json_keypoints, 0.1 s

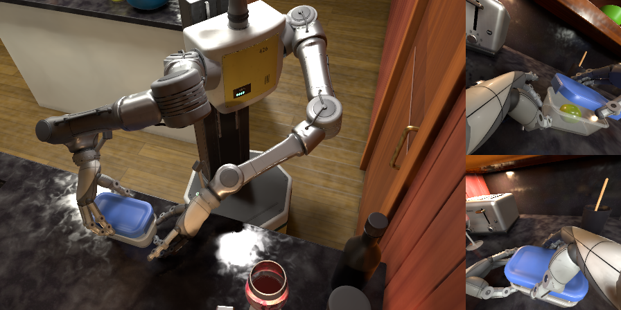R 364 -576 101, 52 36 -78, 60 -80 3, 92, tips 10 -3 134, 25 106 136, 7 106 135, -9 106 131. L 416 -512 32, -51 -72 -47, -80 60 -6, 62, tips 15 -29 134, 28 -143 117, 6 -72 135, -11 -113 131. Camera 960 -586 901, -56 33 -76, 55 84 -4
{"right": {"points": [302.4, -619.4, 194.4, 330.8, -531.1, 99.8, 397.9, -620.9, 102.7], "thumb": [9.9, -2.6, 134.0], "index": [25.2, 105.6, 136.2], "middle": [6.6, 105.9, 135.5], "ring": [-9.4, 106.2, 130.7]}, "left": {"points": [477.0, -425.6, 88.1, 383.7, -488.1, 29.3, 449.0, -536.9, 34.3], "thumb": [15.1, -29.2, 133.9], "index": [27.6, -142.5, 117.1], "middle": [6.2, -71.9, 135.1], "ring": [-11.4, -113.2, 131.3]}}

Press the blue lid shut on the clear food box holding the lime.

{"right": {"points": [302.4, -619.1, 192.8, 335.3, -536.8, 98.4, 393.5, -614.7, 100.9], "thumb": [5.9, 26.4, 135.0], "index": [23.0, 88.8, 138.1], "middle": [6.3, 96.8, 135.5], "ring": [-9.2, 103.2, 131.1]}, "left": {"points": [477.1, -425.2, 87.9, 383.8, -487.6, 29.0, 449.1, -536.5, 34.1], "thumb": [14.8, -29.3, 133.9], "index": [27.6, -142.5, 117.0]}}
